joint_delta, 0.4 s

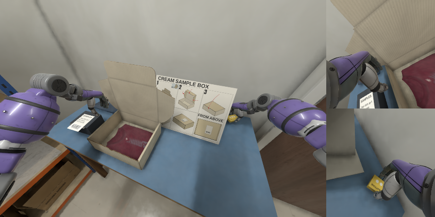R joints 76 56 -52 51 86 -45 -30, 599 -492 43, 1 -5 -100, 98 19 0, 39, tips 15 18 124, 21 73 126, 4 72 126, -13 71 122. L joints 70 39 -23 89 54 -80 -3, 605 256 170, 1 -1 -100, -92 40 -2, 47, tips 15 -16 125, 21 -77 126, 4 -77 125, -12 -78 122. Torso joints 440. Base. Head -6 41. Camera 167 -9 532, 75 -8 -66, -10 -99 0

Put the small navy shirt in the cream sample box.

R385736468853479620748485t500518497i500491499m500494499r500497499 L500500500499500500499501t500500500i500500500m500500500r500500500 E501500
